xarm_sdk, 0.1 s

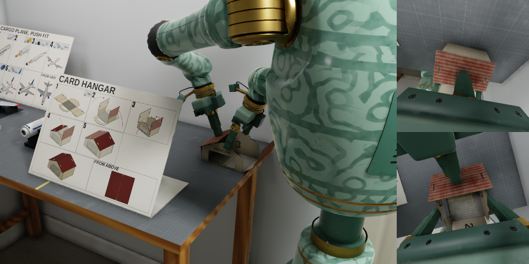R 411 101 900, 25 22 -94, 66 -75 0, 110. L 461 145 903, -31 -27 -91, 65 -76 0, 0. Base. Camera -691 570 1460, 87 -27 -41, -28 -96 3
right.set_servo_cartesian([411.3, 101.0, 899.8, 180.0, -19.8, 41.3])
right.set_gripper_position(850)
left.set_servo_cartesian([461.4, 145.2, 902.9, -179.7, 24.2, 41.0])
left.set_gripper_position(0)
base.move(0.0, 0.0, 0.0)

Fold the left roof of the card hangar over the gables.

right.set_servo_cartesian([411.5, 101.0, 899.8, 180.0, -19.8, 41.3])
left.set_servo_cartesian([458.2, 142.9, 903.5, -179.7, 24.2, 41.0])
base.move(-0.1, 0.1, 0.0)
